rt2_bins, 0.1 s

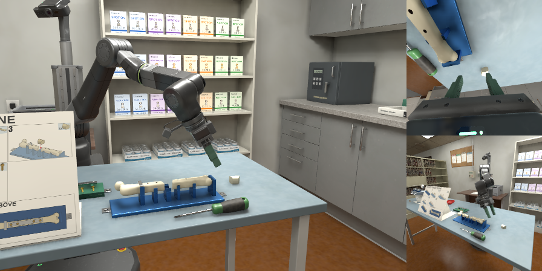R 661 421 947, 9 46 -88, -98 18 -1, 54. Base. Camera 1522 51 1227, -91 35 -21, 36 93 1

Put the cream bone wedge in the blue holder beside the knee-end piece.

0 123 142 122 129 128 124 131 128 128 128
